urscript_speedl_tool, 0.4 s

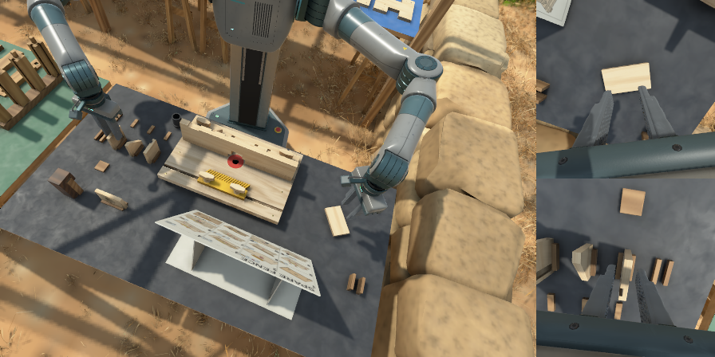R -434 883 622, 0 100 0, -94 0 34, 32. L 363 818 352, 0 100 1, -21 0 98, 40. Base. Camera 1748, 11 87 48, 99 -13 0

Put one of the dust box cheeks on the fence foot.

speedl(in_tool([0.000, -0.001, 0.008, 0.00, 0.00, 0.00]), a=5) # right
rq_move(192) # right
speedl(in_tool([0.000, 0.000, 0.000, 0.00, 0.00, 0.00]), a=5) # left
rq_move(176) # left
set_base([0.000, 0.000, 0.000])
